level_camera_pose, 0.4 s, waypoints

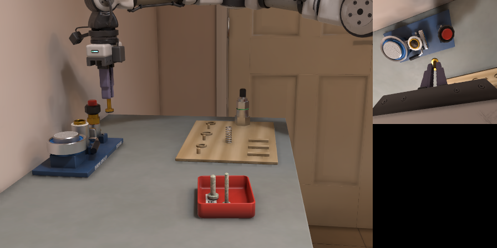R -196 205 1070, 0 100 -1, 22 1 97, 8. Base. Camera 360, 0 26 97, 100 2 0
R451551517500600499522501597008 B500500500

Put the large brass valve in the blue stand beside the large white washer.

R435550509500600500522500597000
